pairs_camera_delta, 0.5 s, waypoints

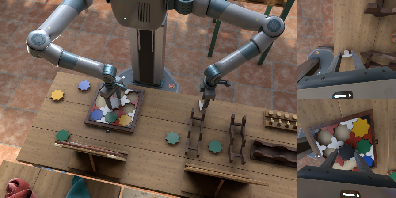R -188 16 1601, 1 53 85, -57 70 -43, 69. L 312 17 1609, 1 53 85, -1 85 -53, 42. Base. Camera 1429, -1 -53 -85

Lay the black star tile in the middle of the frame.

R: position x=+0 y=+4 z=+6 grip=-10 | L: position x=+1 y=+8 z=+15 | base forward=+0 left=+0 turn_left=+0.0
